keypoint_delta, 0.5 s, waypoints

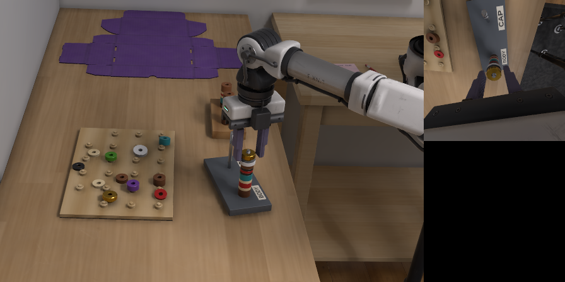R 119 745 1176, 0 100 1, 93 0 36, 38. Base. Camera 866, 3 52 85, 100 -6 0

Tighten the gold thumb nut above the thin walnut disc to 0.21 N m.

R499500499548501464454500537
